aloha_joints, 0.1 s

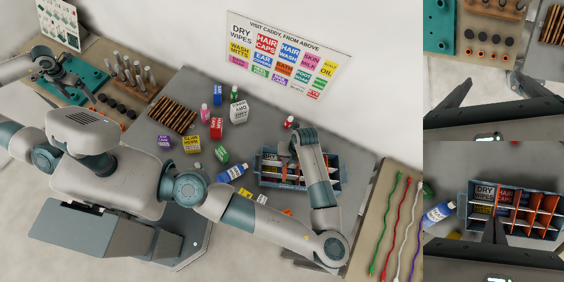R joints 116 105 -111 126 -93 98 16, 323 -566 925, 0 0 -100, 10 -99 0, 3. L joints 140 80 -131 131 -79 91 -132, 400 430 1004, 0 0 -100, 0 -100 0, 128. Torso joints 673. Base. Camera -82 -362 1890, 41 13 -90, 24 -97 -3
[2.444, 1.400, -2.290, 2.281, -1.376, 1.597, -2.308, 1.00, 2.023, 1.840, -1.929, 2.206, -1.617, 1.702, 0.284, 0.02, 0.673, 0.000, 0.000, 0.000]

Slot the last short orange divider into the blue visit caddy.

[2.444, 1.400, -2.290, 2.281, -1.376, 1.597, -2.308, 1.00, 2.018, 1.840, -1.938, 2.207, -1.625, 1.690, 0.283, 0.00, 0.673, 0.000, 0.000, 0.000]
